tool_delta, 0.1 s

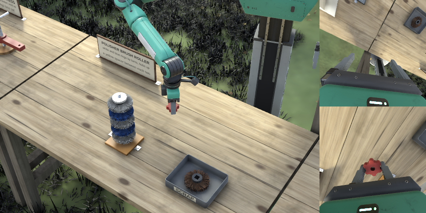R 11 1388 1488, -1 100 0, 8 0 -100, 48. L 544 1033 1280, 0 100 0, -95 0 32, 110. Camera 1518, -2 68 73, 100 3 0

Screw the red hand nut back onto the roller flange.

R475506470500500481490 L500500500500500500500
